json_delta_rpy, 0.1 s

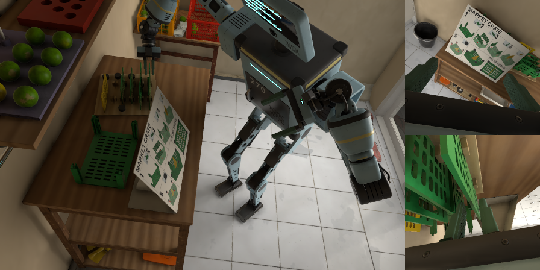R 377 -506 121, 35 57 -74, -85 53 0, 22. L 366 209 444, 66 -45 -61, -42 -89 20, 110. Base. Camera 992 560 1145, -45 -46 -77, -79 61 10

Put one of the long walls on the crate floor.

{"right": {"position": {"x": -6.1, "y": -10.1, "z": 10.8}, "rotation": {"roll": 2.1, "pitch": -1.5, "yaw": 0.0}}}
